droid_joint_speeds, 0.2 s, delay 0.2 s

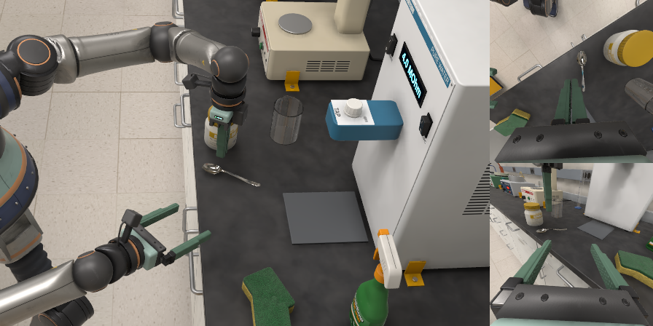R joints 67 4 -78 75 -72 24 -45, 464 247 90, 8 97 -24, 100 -9 0, 80. L joints 67 71 -43 98 -94 116 -138, 397 424 114, -1 0 -100, -33 94 1, 2. Torso joints 323. Camera 981 -353 1099, -39 57 -72, 77 63 9

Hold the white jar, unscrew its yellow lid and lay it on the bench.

[0.00, 0.00, 0.00, 0.00, 0.00, 0.00, 0.01, 0.00, -0.03, 0.11, 0.02, 0.02, 0.04, -0.02, -0.02, 0.50, 0.000]
